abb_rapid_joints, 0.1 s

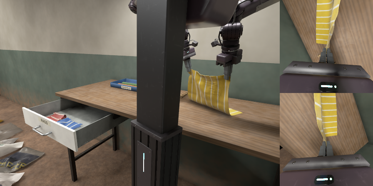R joints 92 19 -121 133 -69 -37 125, 297 -66 1059, 30 6 -95, 93 -24 28, 2. L joints 93 66 -123 131 -46 -24 38, 362 184 1058, 23 -21 -95, -93 24 -28, 2. Torso joints 948. Base. Camera -515 -378 1202, 62 73 -28, 76 -65 0
T_ROB_R: MoveAbsJ [91.5,19.1,-121.0,133.5,-68.9,-37.2,124.5], vmax, fine, tool0;
T_ROB_R: g_MoveTo 1.9;
T_ROB_L: MoveAbsJ [93.1,66.1,-123.4,131.2,-46.3,-23.7,38.3], vmax, fine, tool0;
T_ROB_L: g_MoveTo 1.9;
Set_torso [947.6];
Set_base [0.0,0.0,0.0];

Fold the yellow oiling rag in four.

T_ROB_R: MoveAbsJ [87.7,18.2,-121.3,132.6,-69.0,-39.4,124.8], vmax, fine, tool0;
T_ROB_R: g_MoveTo 0.0;
T_ROB_L: MoveAbsJ [89.2,67.5,-122.5,131.4,-45.9,-25.0,35.9], vmax, fine, tool0;
T_ROB_L: g_MoveTo 0.0;
Set_torso [944.4];
